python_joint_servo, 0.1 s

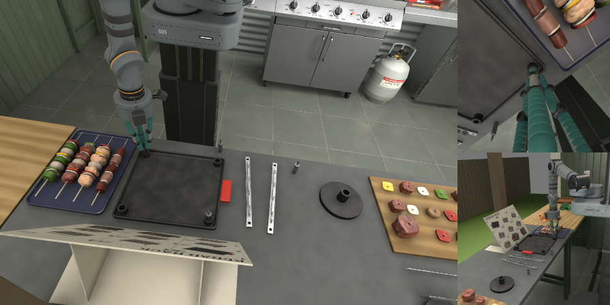R joints -69 110 64 114 0 2 -42, 355 -58 861, 0 0 -100, 1 -100 0, 22. Torso joints 917. Base. Camera 923 232 1499, -68 -1 -73, -12 99 9
arm.servo_j([-1.212, 1.920, 1.119, 1.990, 0.003, 0.041, -0.738])
arm.gripper.move(0.022)
torso.move(0.917)
base.move(0.000, 0.000, 0.000)

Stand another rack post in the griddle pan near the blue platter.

arm.servo_j([-1.209, 1.917, 1.128, 1.982, 0.005, 0.039, -0.738])
arm.gripper.move(0.019)
